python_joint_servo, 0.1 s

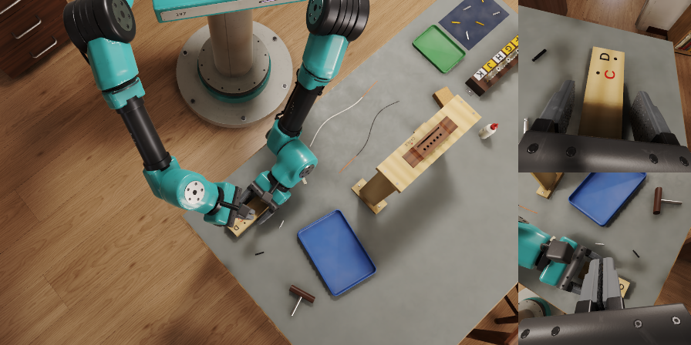R joints 2 56 75 -142 -38 -101, 821 -77 176, 29 65 -70, 92 -39 2, 3. L joints -9 67 91 -62 -27 -166, 787 -53 31, 47 -71 -52, -84 -55 0, 68. Camera 1012 -91 1337, -24 5 -97, 18 98 1
right.servo_j([0.033, 0.969, 1.313, -2.482, -0.664, -1.758])
right.gripper.move(0.003)
left.servo_j([-0.166, 1.166, 1.583, -1.075, -0.479, -2.901])
left.gripper.move(0.068)

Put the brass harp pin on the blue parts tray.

right.gripper.move(0.000)
left.servo_j([-0.153, 1.073, 1.679, -1.084, -0.485, -2.889])
